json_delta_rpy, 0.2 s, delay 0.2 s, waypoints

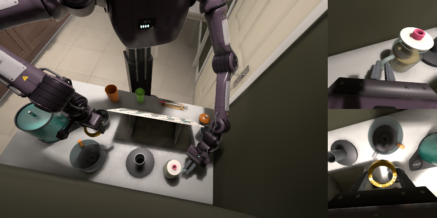R 314 -329 981, 0 1 -100, -64 -77 0, 75. L 612 16 814, 40 -68 -61, -86 -51 1, 11. Base. Camera 610 -202 1606, -40 27 -88, 37 92 11

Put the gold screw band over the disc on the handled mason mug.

{"right": {"position": {"x": 46.6, "y": 19.0, "z": 26.6}, "rotation": {"roll": 0.0, "pitch": 0.0, "yaw": 0.4}, "grip": 0.59}, "left": {"position": {"x": 0.2, "y": 0.0, "z": -0.3}, "rotation": {"roll": 0.2, "pitch": -0.6, "yaw": 0.1}, "grip": 0.00}, "base": {"forward": 0.3, "left": 0.1, "turn_left": 0.0}}
